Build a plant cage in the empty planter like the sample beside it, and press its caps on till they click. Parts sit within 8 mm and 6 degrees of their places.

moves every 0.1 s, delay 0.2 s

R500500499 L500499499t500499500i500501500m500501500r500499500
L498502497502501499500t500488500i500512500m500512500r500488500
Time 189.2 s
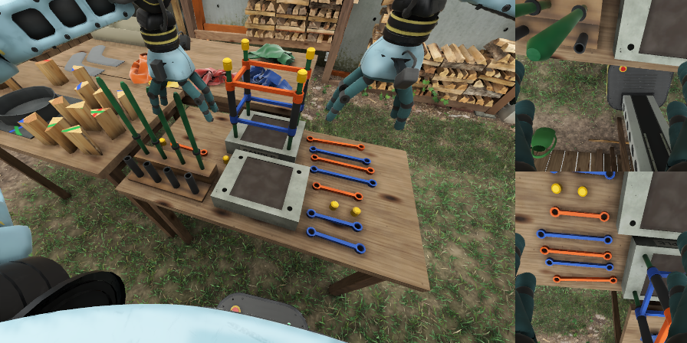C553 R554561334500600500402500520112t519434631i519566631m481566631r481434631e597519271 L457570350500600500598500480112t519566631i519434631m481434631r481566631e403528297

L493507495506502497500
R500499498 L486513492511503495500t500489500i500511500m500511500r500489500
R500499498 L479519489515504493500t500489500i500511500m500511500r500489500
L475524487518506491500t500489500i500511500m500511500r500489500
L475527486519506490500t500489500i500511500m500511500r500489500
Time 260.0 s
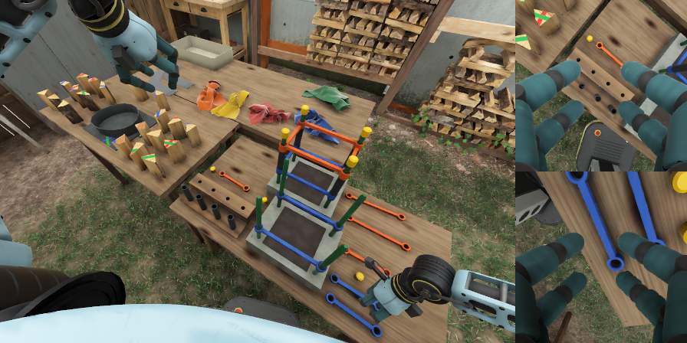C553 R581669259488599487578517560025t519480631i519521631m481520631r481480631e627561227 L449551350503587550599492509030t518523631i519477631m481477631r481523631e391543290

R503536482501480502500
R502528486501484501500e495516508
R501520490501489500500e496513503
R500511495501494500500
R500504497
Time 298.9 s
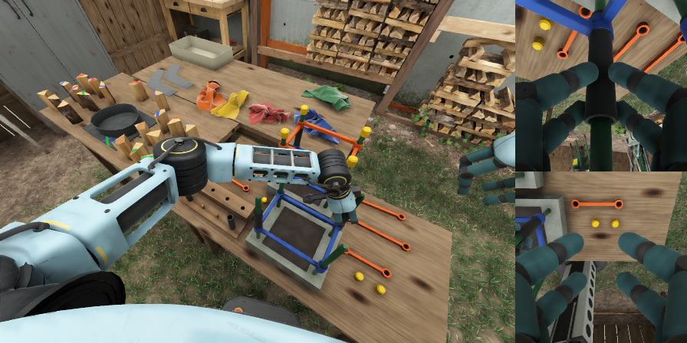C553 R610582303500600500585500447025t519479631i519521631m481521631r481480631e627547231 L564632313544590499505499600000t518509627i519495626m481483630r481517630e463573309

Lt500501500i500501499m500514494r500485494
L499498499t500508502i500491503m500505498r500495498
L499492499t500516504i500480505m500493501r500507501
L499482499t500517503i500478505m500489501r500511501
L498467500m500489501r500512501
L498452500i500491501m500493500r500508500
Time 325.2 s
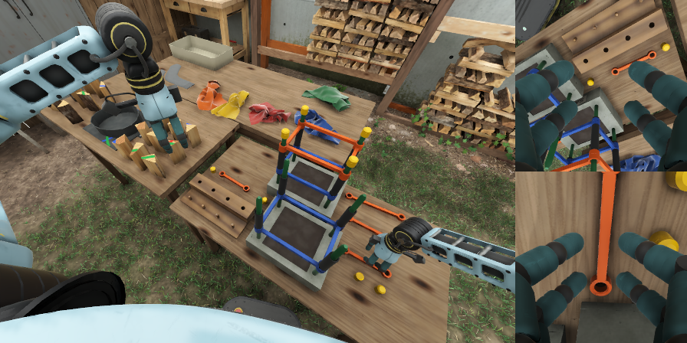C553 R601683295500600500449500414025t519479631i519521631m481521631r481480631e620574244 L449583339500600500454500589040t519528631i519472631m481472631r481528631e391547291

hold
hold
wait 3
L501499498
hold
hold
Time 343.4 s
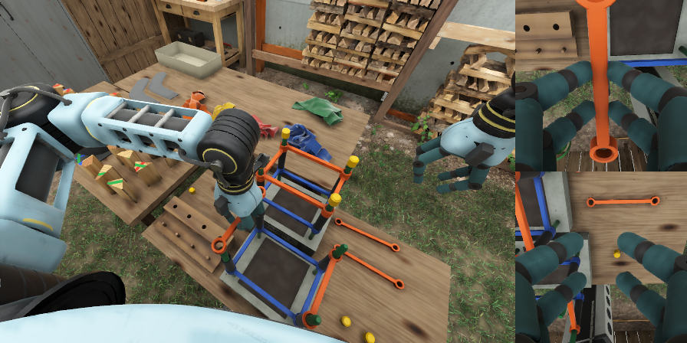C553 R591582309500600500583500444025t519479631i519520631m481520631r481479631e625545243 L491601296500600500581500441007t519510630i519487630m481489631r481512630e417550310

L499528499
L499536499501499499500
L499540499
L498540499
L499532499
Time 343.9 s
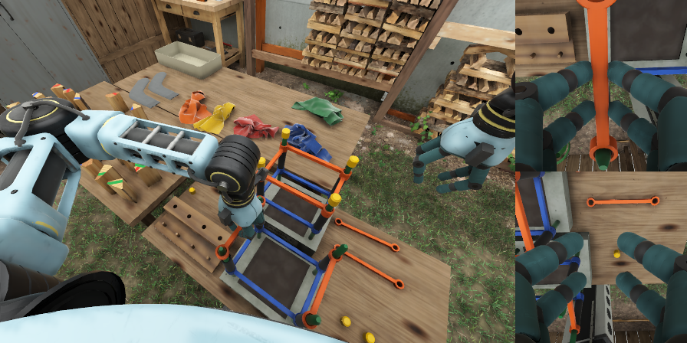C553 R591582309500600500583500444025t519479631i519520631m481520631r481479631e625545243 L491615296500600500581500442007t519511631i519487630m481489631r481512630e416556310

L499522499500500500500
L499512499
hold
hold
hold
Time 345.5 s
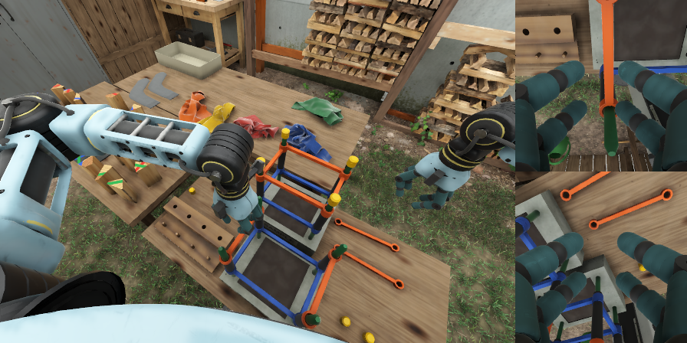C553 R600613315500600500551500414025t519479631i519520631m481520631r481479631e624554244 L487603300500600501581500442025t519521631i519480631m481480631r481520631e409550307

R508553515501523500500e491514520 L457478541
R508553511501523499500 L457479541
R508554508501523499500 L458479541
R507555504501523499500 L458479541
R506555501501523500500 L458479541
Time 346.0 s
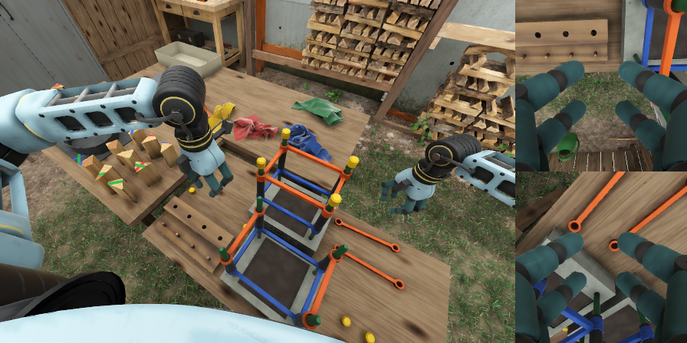C553 R604636322500600499518499402025t519479631i519520631m481520631r481479631e621561251 L469593318501600500581499442025t519521631i519480631m481479631r481520631e395547296

R506556498501523500500 L460480539
R505556495501523500500 L464482534
R505556494501523499500 L472486526
R504556493501523499500 L481490518
R504554494501522500500 L489494510
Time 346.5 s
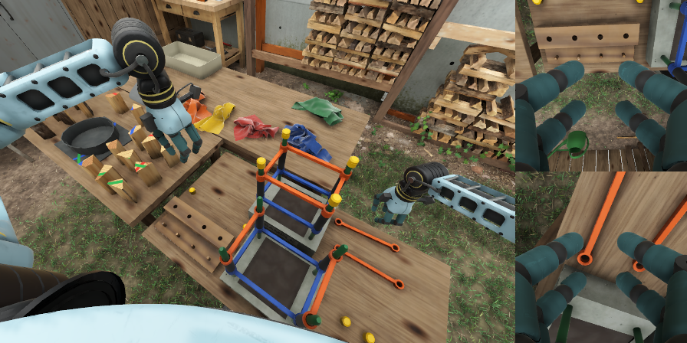C553 R607661322500600499483499401025t519479631i519520631m481520631r481479631e616571255 L453585335501600500581499442025t519521631i519480631m481479631r481520631e391546291

R504549494501520500500
R503538495501515500500
R502526496501511499500
R501513498
hold
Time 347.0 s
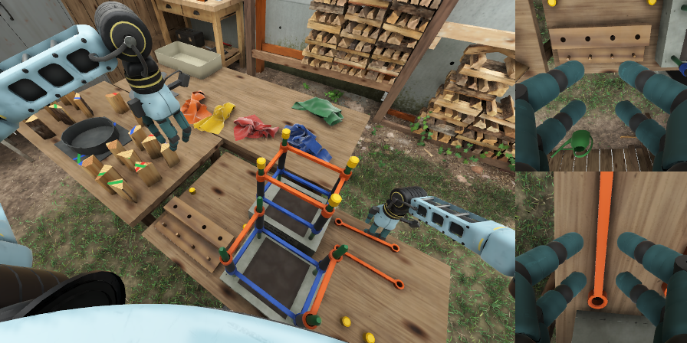C553 R609683320500600500454500411025t519479631i519520631m481520631r481479631e609582259 L449583338500600500581500442025t519521631i519480631m481479631r481520631e391546291

R500501499
R499500499500500500500
hold
hold
R500506499
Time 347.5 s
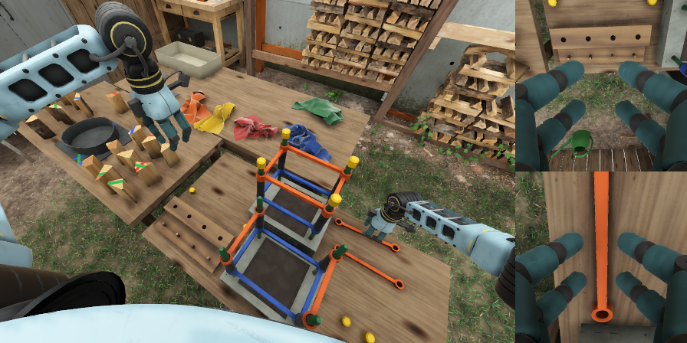C553 R609685320500600500452500412025t519479631i519520631m481520631r481479631e608583259 L449583338500600500581500442025t519521631i519480631m481479631r481520631e391546291

R500513499
R500520499
R499523499t500505500i500496500m500496500r500505500
R499520500
R499516499t500505500r500505500
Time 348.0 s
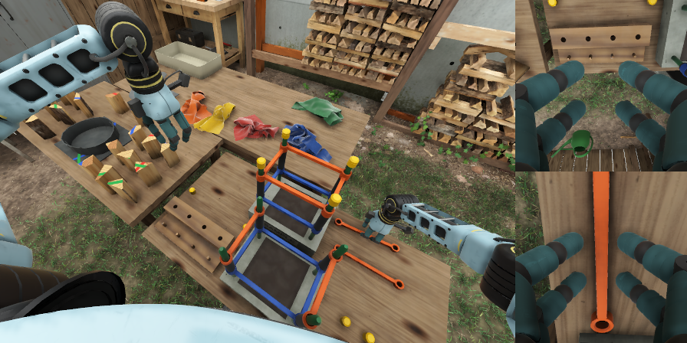C553 R609691320500600500452500412023t519480631i519520631m481520631r481480631e603587261 L449583338500600500581500442025t519521631i519480631m481479631r481520631e391546291

Rt500505500i500496500m500496500r500505500
Rt500505500i500496500m500496500r500505500
R500500499t500505500r500505500
Ri500496501m500496501
Rt500501500i500499500m500500501r500501500
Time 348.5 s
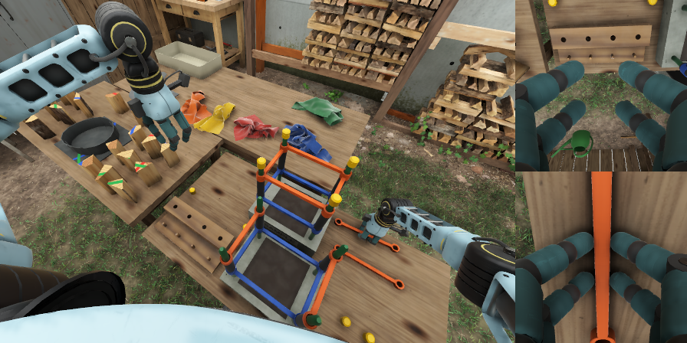C553 R609695320500600500452500412010t519488631i519514631m481514631r481488631e599590263 L449583338500600500581500442025t519521631i519480631m481479631r481520631e391546291

R500498499t500504498i500494497m500494497r500506497
R500490499t500508497i500489495m500489495r500512495
R500477499t500510495i500486493m500486493r500515493
R500461497t500509496i500486494m500487494r500514494
R500449494r500513494
R501440492500501501500
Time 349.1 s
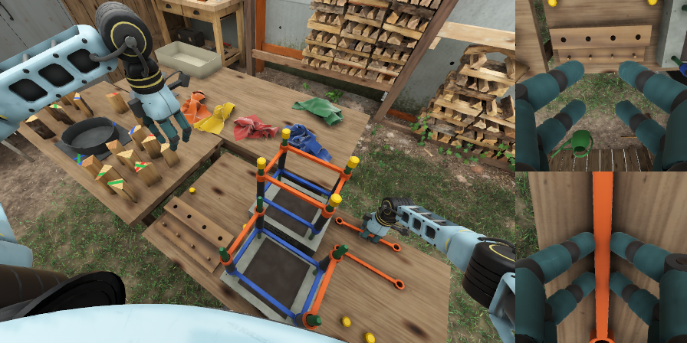C553 R609689320501600500452500412007t519490630i519513630m481512630r481489631e605585260 L449583338500600500581500442025t519521631i519480631m481479631r481520631e391546291

R501436491
R501434491
R501434491e522466479
R501433491499501500500
R501433491
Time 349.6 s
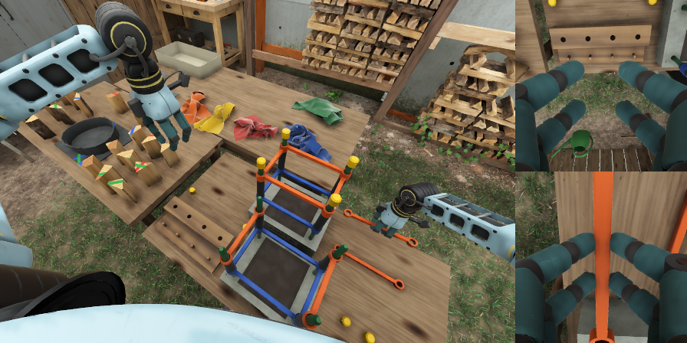C553 R610665317500600501452501413007t519490630i519513630m481512630r481489631e620570250 L449583338500600500581500442025t519521631i519480631m481479631r481520631e391546291

R501434491
R501434491499501501500
R501434491
R500433491
R498434490
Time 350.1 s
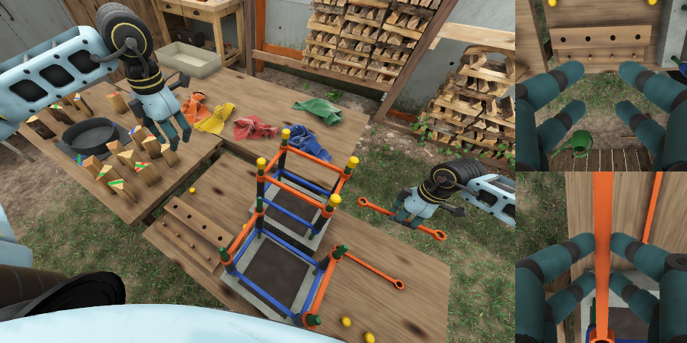C553 R610633313500600501450501413007t519490630i519513630m481512630r481489631e625559240 L449583339500600500581500442025t519521631i519480631m481479631r481520631e391546291

R494435489499501500500
R485438488
R475442487
R462450485500501501500
R452459484
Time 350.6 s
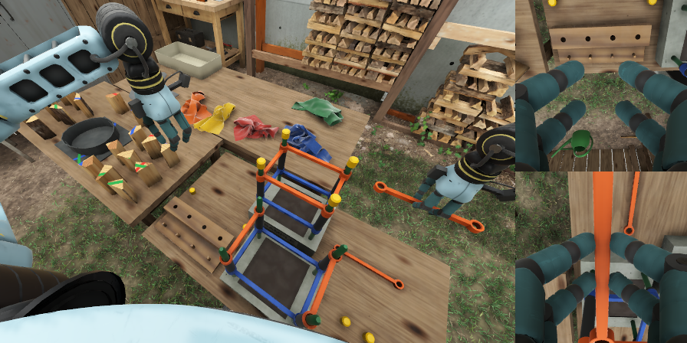C553 R607608310500600500449501414007t519490630i519513630m481512630r481489631e627552235 L449583339500600500581500442025t519521631i519480631m481479631r481520631e391546291

R445469483e498491513 Le502500501
R440477483499501500500
R437483485
R436488486
R435494488499501501500
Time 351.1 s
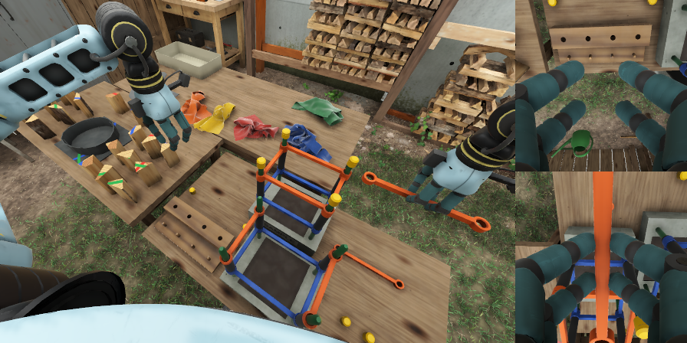C553 R583592302501600501448501415007t519490630i519513630m481512630r481489631e626549240 L449582339500600500581500442025t519521631i519480631m481479631r481520631e391546291

R434499489
R434504492
R434508493
R434512494500501501500e469500549
R435513495
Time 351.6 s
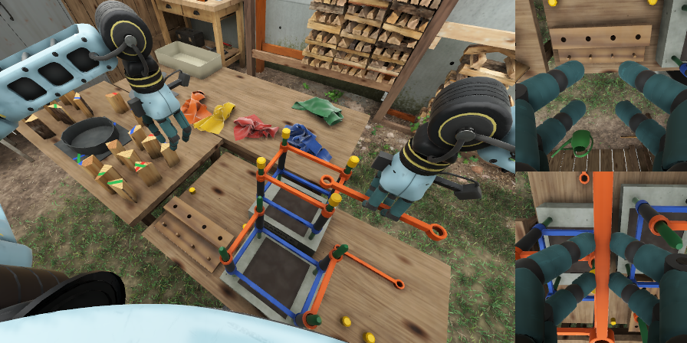C553 R558592299501600500447501415007t519490630i519513630m481512630r481489631e618548258 L449582339500600500581500442025t519521631i519480631m481479631r481520631e391546291

R438513495
R444512495
R456509496
R469506497
R483503498500501501500
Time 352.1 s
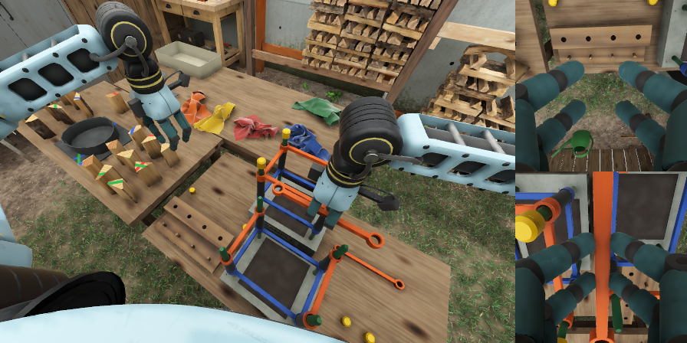C553 R531598297501600500446501416007t519490630i519513630m481512630r481489631e603549277 L449583338500600500581500442025t519521631i519480631m481479631r481520631e392546291

hold
R499500498
R500500498500500501500
hold
R500501499
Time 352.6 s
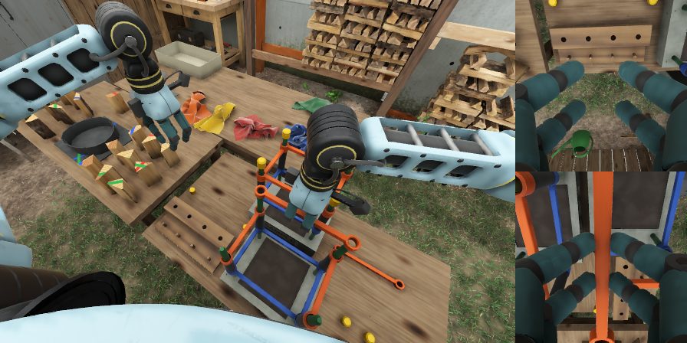C553 R525599297501600500446500416007t519490630i519513630m481512630r481489631e599549279 L449583338500600500581500442025t519521631i519480631m481479631r481520631e391546291

R501506500500499500500
R501513500
R501518500
R501520499
R501525499
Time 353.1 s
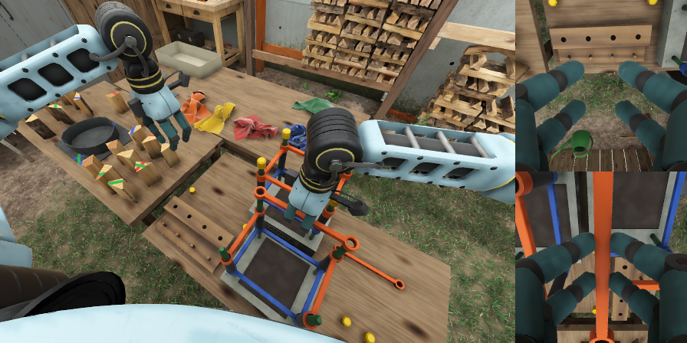C553 R525602297500600500446500416007t519490630i519513630m481512630r481489631e599551279 L449583338500600500581500442025t519521631i519480631m481479631r481520631e392546291

R500530499
R500533498
R500532498
R501527498
R501519498
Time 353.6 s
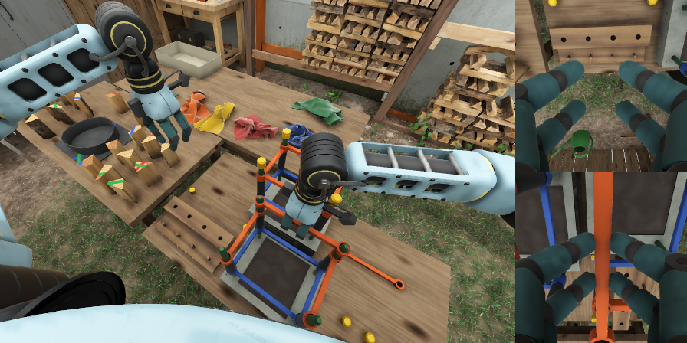C553 R525616297500600500446500416007t519490630i519513630m481512630r481489631e599557279 L449583338500600500581500442025t519521631i519480631m481479631r481520631e392546291

R501511498
R501504499
hold
hold
hold
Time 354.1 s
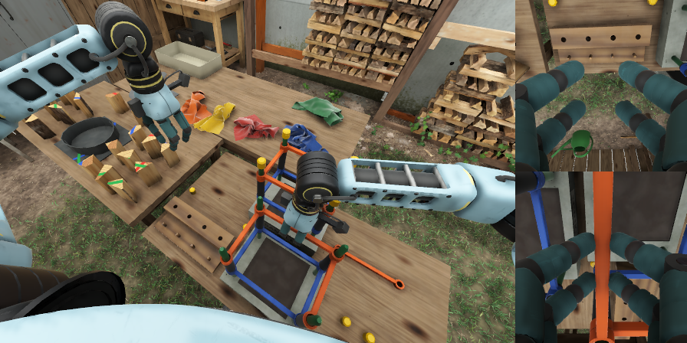C553 R525621297500600500446500416007t519490630i519513630m481512630r481489631e599560279 L449583338500600500581500442025t519521631i519480631m481479631r481520631e392546291

Rt500506498i500489496m500490496r500510496
R500497499t500502499i500496499m500497499r500503499
R501487499t500499500i500501500m500501500r500499500
R501475498t500497500i500503500m500503500r500497500
R504460498t500495500i500505500m500505500r500495500
R509451496t500491500i500508500m500508500r500491500e509475496
R525453491t500493500i500505500m500505500r500493500
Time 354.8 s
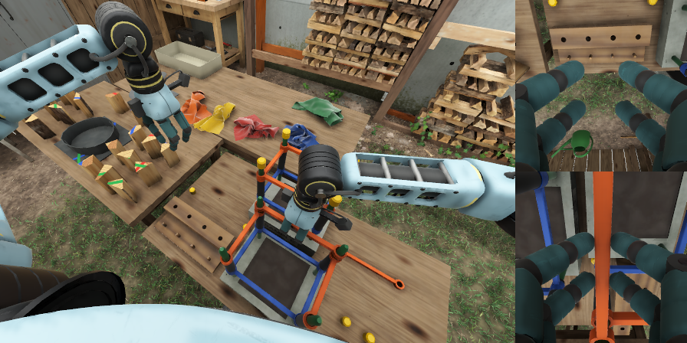C553 R525614297500600500446500416013t519486631i519516631m481516631r481486631e600557279 L449583338500600500581500442025t519521631i519480631m481479631r481520631e392546291

R542462486
R556472484
R563481485
R565495490
R563509495
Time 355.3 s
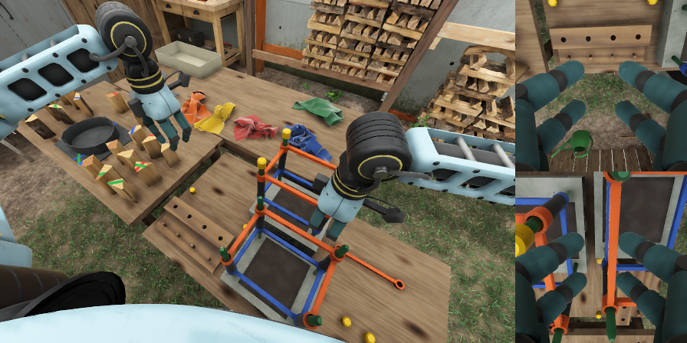C553 R543598292499600500446500416025t519479631i519521631m481520631r481479631e614549265 L449583338500600500581500442025t519521631i519480631m481479631r481520631e391546291

R558525499
R552537500
R544549500 L500500499
R536556499500501499500
R531560498
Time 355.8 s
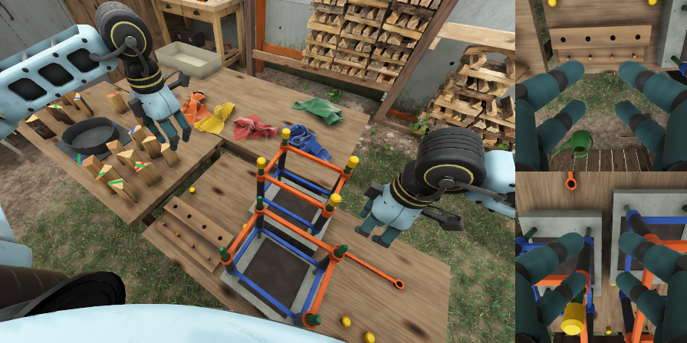C553 R567608292499600500446499416025t519479631i519521631m481520631r481479631e625553243 L449583339500600500581500442025t519521631i519480631m481479631r481520631e391546291

R529561497
R528562497e501510489
R527562497
R527562497
R528562497
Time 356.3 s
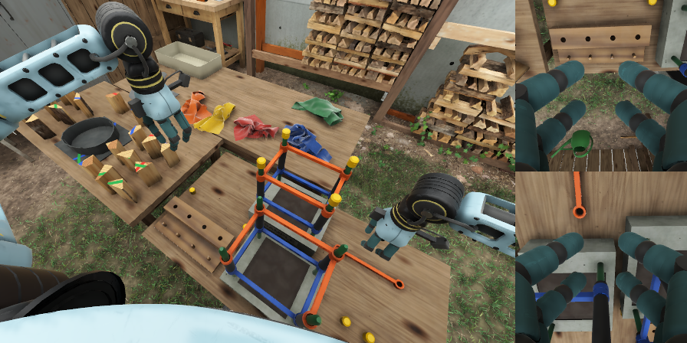C553 R579635292500600499446499416025t519479631i519521631m481521631r481479631e626559236 L449583339500600500581500442025t519521631i519480631m481479631r481520631e391546291

R528562496
R528562497
R527562497
R527562497
R526559496e492518513
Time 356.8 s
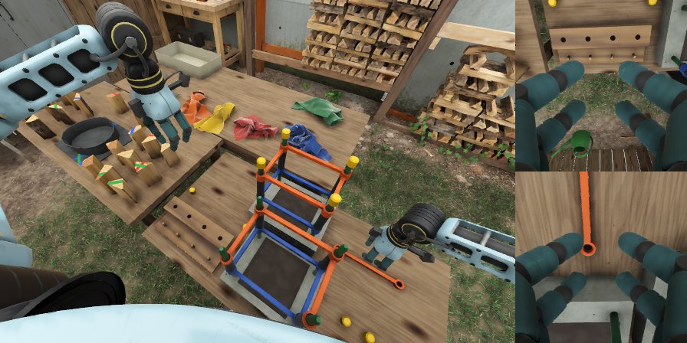C553 R592665292499600499446499416025t519479631i519521631m481521631r481479631e625566237 L449583339500600500581500442025t519521631i519480631m481479631r481520631e391546291

R524554497
R519542497
R513529498
R507516498
hold
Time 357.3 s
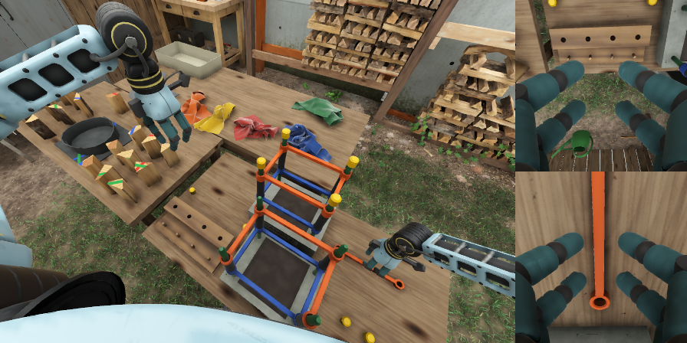C553 R600683291499600499446499416025t519479631i519521631m481521631r481479631e621573242 L449583339500600500581500442025t519521631i519480631m481479631r481520631e391546291

hold
hold
hold
R499507499
R499514499501501500500
R500520499
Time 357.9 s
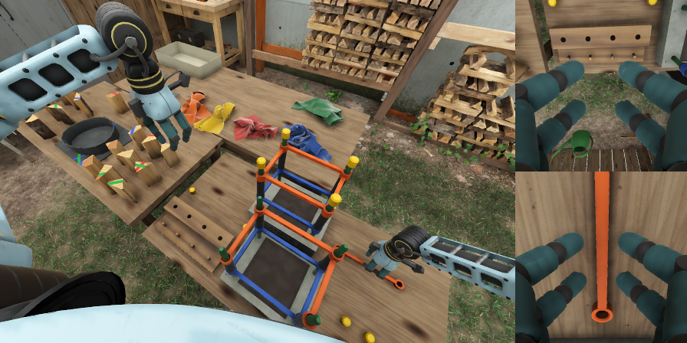C553 R601685291500600500446500416025t519479631i519521631m481521631r481479631e621575243 L449583339500600500581500442025t519521631i519480631m481479631r481520631e391546291

R500522499t500504500i500496500m500496500r500505500
R500520499500500500500
R499515499t500504500i500496500
R499508499t500504500i500496500m500496500r500505500
R499503499t500504500i500496500r500505500
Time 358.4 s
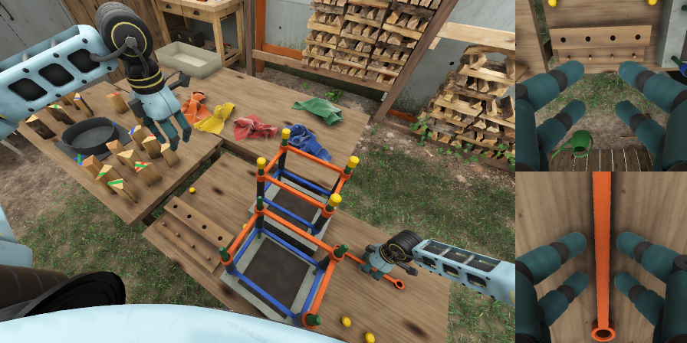C553 R601694291500600500445500416019t519483631i519518631m481518631r481483631e617580245 L449583339500600500581500442025t519521631i519480631m481479631r481520631e391546291

R500501499t500504500i500496500m500496500r500505500
Rt500504500i500496500m500496500r500504500
Ri500496500
R500499499t500501499i500497499m500498499r500504499
R500490499t500505498i500492497m500492497r500509496
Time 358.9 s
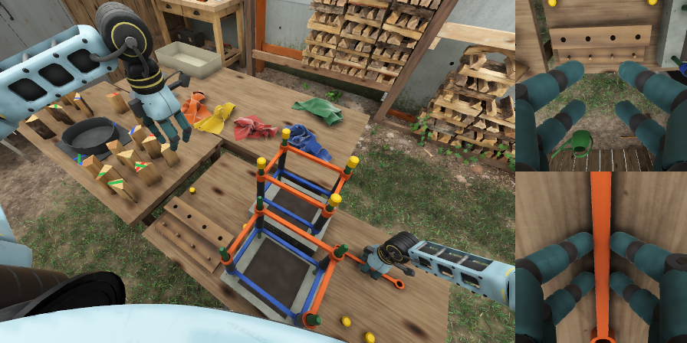C553 R601695291500600500445500416009t519488631i519514631m481514631r481488631e617580246 L449583339500600500581500442025t519521631i519480631m481479631r481520631e391546291

R499478499t500508496i500487494m500487494r500514493
R495462498500498500500t500509496i500487494m500487494
R490451498500496500500i500487494
R484444497500494500500t500507497
R480440497500493500500
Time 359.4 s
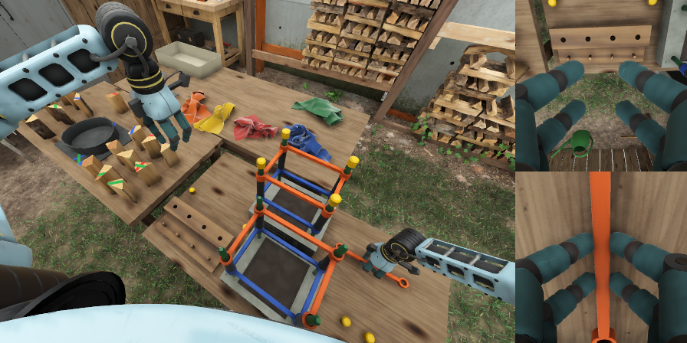C553 R600684291500600500447500415007t519489630i519512630m481513630r481489630e621574241 L449583338500600500581500442025t519521631i519480631m481479631r481520631e391546291

R478439496499493500500
R477438497499492500500e509476486
R477439496499492501500e507478488
R477439496500492501500e505479490
R476439496500492501500e504483490
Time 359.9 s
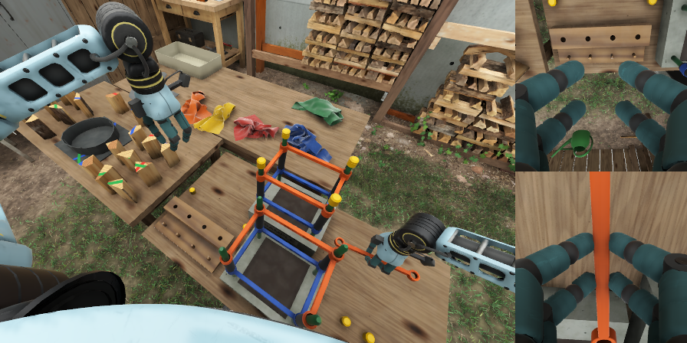C553 R591658290500600501456501410007t519489630i519512630m481512630r481489630e626563234 L449583339500600500581500442025t519521631i519480631m481479631r481520631e391546291

R476438496499492500500e503485494
R476438496499491500500
R476439497499491500500
R473441498499491500500
R470443500499492500500
